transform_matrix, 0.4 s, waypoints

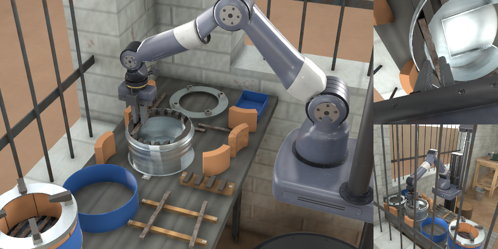R 618 54 131, 0 1 -100, -100 0 0, 15. Base. Camera -24 1280 1073, 30 -76 -57, -93 -35 -2
matrix: 0.000 -1.000 -0.002 0.618 -1.000 0.000 0.009 0.054 -0.009 0.002 -1.000 0.131; gripper: 0.015
base: 0.000 0.000 0.000

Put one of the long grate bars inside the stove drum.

matrix: 0.000 -1.000 -0.003 0.592 -1.000 0.000 0.004 0.103 -0.004 0.003 -1.000 0.149
base: 0.000 0.000 0.001
